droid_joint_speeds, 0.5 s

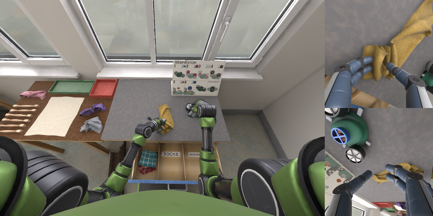R joints 1 -5 121 -1 -64 -153, 530 -195 892, 25 27 -93, -92 37 -14, 29, tips 0 -24 145, 12 22 147, -12 23 147. L joints -23 -14 110 29 -40 147, 454 5 795, 26 -25 -93, 67 -64 37, 29, tips 0 24 145, 12 -23 146, -12 -23 146. Torso joints 609. Base. Head 0 57. Camera 102 0 1601, 54 0 -84, 0 -100 0

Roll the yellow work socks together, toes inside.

[0.00, 0.00, 0.00, 0.00, 0.00, 0.00, 0.76, 0.000, 0.000, 0.000, 0.000, 0.000, 0.000, 0.000, 0.000, 0.000, 0.14, -0.19, -0.12, 1.53, 0.39, -1.49, 0.76, 0.000, 0.000, 0.000, 0.000, 0.000, 0.000, 0.000, 0.000, 0.000, 0.000, 0.000, 0.000, 0.000, 0.00, 0.00]
